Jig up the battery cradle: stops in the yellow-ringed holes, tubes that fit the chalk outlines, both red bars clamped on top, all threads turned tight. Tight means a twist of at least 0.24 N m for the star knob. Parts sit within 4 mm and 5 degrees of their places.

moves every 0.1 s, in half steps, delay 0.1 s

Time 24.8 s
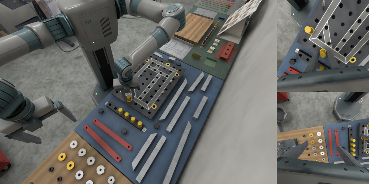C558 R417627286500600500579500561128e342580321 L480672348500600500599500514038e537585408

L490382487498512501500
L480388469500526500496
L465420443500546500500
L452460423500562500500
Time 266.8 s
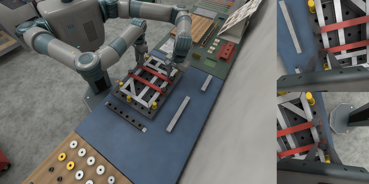C558 R496666414500600500448500586042e444601346 L547666378500600500422500563042e556609461

hold
hold
R496498500500504500500 L496498500500504500500
R496498500500540500500 L496498500500540500500
R496498500500584500500 L496498500500584500500e500492496
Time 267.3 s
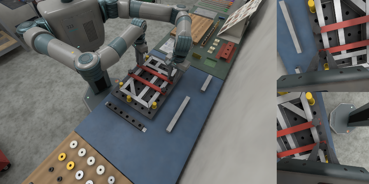C558 R496666414500600500449500586030e444601346 L547666378500600500423500564030e556609461

R496498500500618500500 L496498502500618500500
R496498500500632500500 L496498502500632500500
R496498502500636500500 L496498502500636500500
R496498502500638500500 L496498502500638500500
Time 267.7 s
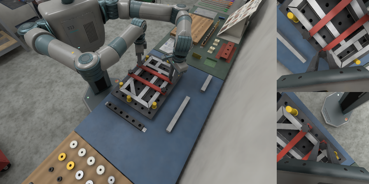C558 R496666414501600500503500600030e444601346 L547666378500600500469500595030e556608461

R496498502500638500500 L496498502500638500500e500496500
R496498502500638500500 L496498502500638500500
R496498502502638499500 L496498502500638500500
R496498502502638499500 L496498502500640500500
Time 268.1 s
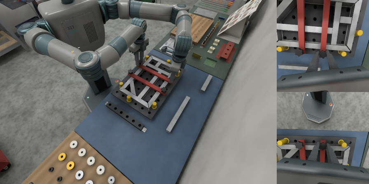C558 R496666413500600500574500568030e444600346 L547667378500600500547500588030e556608462

R496498502502640499500 L496498502500640500500
R496498502502640499500e499504498 L496498502500640500500e500498494
R496498502502640499500 L496498502500638500500
R498498501502638499500 L496498502500638500500
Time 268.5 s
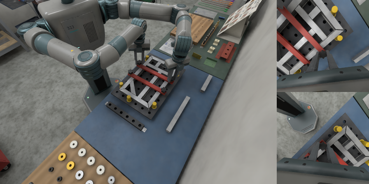C558 R496666413500600500600500494030e444599346 L547667378500600500596500527030e556608462

R498498501502638499500 L496498502500638500500
R498498501502638499500 L496498502500638500500
R498498501501638497500 L496498502500640500500e500494494
R498498501501638497500 L496498502500640500500
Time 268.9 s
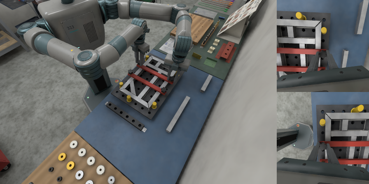C558 R496666413500600500565500424030e444598346 L547667378500600500586500450030e556608462

R498498501501640497500 L498498501500640500500
R498498501499640498500 L498498501500638500500
R498498501499638498500 L498498501500638500500
R498498501499638498500 L498498501500638500500e499500498
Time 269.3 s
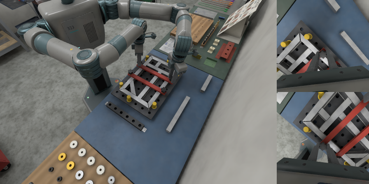C558 R496666414500600500490500401030e444597346 L547667378500600500523500403030e556608462

R498498501499638498500e500496500 L498498501500638500500
R498498501499640498500 L498498501500638500500
R498498501499640498500 L498498501500638500500e500496494
R497498499499634498500 L498498501500634500500
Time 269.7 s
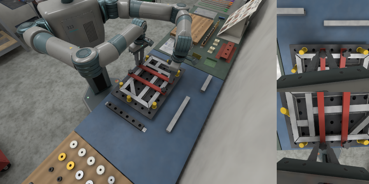C558 R496667414500600500421500438030e444596346 L547667378500600500446500416030e556608462

R497498499499598498500 L498498501500600500500
R497498499500554500500
hold
hold
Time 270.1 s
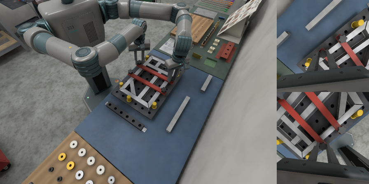C558 R496667414500600500400500495030e444595346 L547667378500600500408500462030e556607462

hold
hold
R497498499499500498512 L498498501500500500512
hold
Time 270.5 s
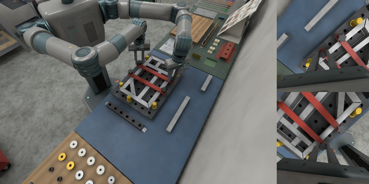C558 R496667414500600500400500497033e444595346 L547667378500600500407500464031e556607462

hold
hold
R496498502500480500500 L496496500499480498500
R496498502498438501500 L496496500499438498500
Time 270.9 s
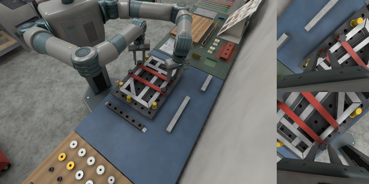C558 R496667413501600500400501497042e444594346 L547667378500600500407500464042e556607462

R496498502498398501500 L496498500500398500500
R498498501500374500500 L496498502500374500500e499504498
R498498501500366500500 L498498501500366500500
R498498501500362500500 L498498501500362500500
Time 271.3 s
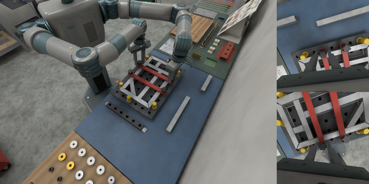C558 R496666414500600500417500444042e444595346 L547667378500600500441500419042e556608462

R496500502500362500500 L496500502500362500500e500498494
R496498502500362500500 L496498502500362500500
R496498500500362500500 L498496501500362500500
R497498499500362500500 L496496500500362500500
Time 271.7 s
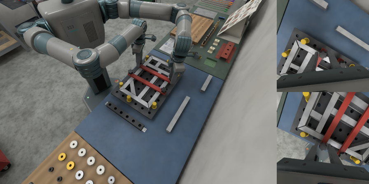C558 R496667414500600500483500401042e444597346 L547667378500600500517500401042e556607462

R498498501500362500500 L497496499500362500500
R498498501500362500500 L496498500500362500500e499504492
R496498502500360500500 L498498501500360500500
R496498502500360500500 L496498502500360500500
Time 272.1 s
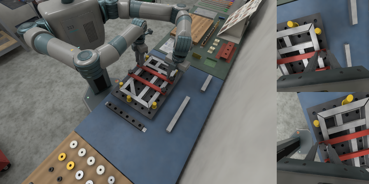C558 R496667414500600500559500419042e444598346 L547667378500600500583500444042e556608462

R496498500500362500500 L496498502500362500500e499502498
R497498499500362500500 L496498502500362500500
R497498499500362500500 L498496501500362500500
R498500501500362500500 L498498501500362500500e500498494
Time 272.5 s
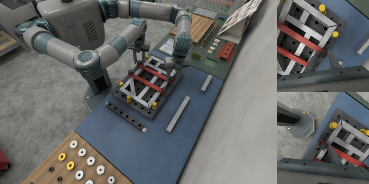C558 R496666413500600500599500487042e444599346 L547667378500600500598500521042e556608462

R498498501500362500500 L497498499500362500500
R498498501500362500500 L497498499500362500500
R496496502500360500500 L497496499500360500500
R496498502500360500500 L496496502500360500500
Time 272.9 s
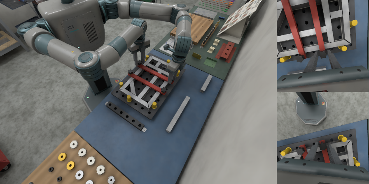C558 R496667413500600500578500562042e444600346 L547667378500600500553500585042e556608461

R496498502500362500500 L496498502500362500500e500500500
R497498499500362500500 L496498502500362500500
R497498499500362500500 L498498501500362500500
R497498499500362500500 L498496501500362500500
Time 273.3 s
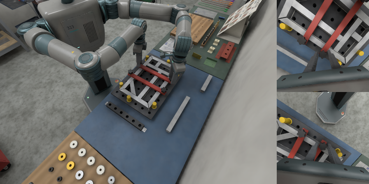C558 R496667414500600500509500600042e444601346 L547667378500600500475500597042e556608461

R496498502500382500500 L497496499500382500500
R496498502500424500500 L497496499499424498500
L496498502
R498498501499488498500 L496498502500488500500
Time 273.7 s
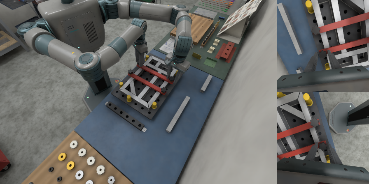C558 R496667414500600500450500587042e444601346 L547667378500600500424500565042e556609461

hold
hold
R497498499500500500476 L498498501500500500476
hold
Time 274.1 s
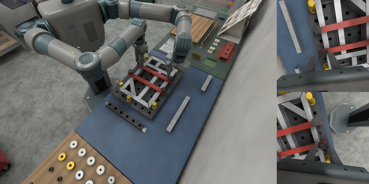C558 R496667414500600500448500585042e444601346 L547667378500600500422500563037e556609461

hold
hold
R496498500500520500500 L496498502499520498500
R496498500500562500500 L496498502499562498500e500496500
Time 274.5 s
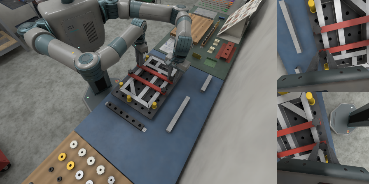C558 R496667414500600500448500586030e444601346 L547667378500600500423500563030e556609461

R496498500500602500500 L496498502500602500500
R496498500500626500500 L496498502500628500500
R496498500500636500500 L496498502500636500500
R496498500500640500500 L496498502500638500500e500500500
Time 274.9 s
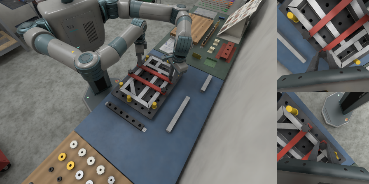C558 R496667414500600500502500600030e444601346 L547667378500600500469500595030e556609461

R496498502500640500500 L496498502500638500500
R496498502502640499500e499508498 L496498502500638500500
R496498502502640499500 L496498502500638500500
R496498502502638499500 L496498502500638500500e500498500
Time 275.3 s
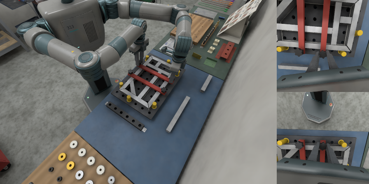C558 R496667413500600500574500568030e445600346 L547667378500600500547500588030e556609461

R496498502502638499500 L496498502500640500500
R496500502502638499500 L496498502500640500500
R496500502500638500500 L496498502500640500500
R498500501500638500500 L496498502500638500500e500500500
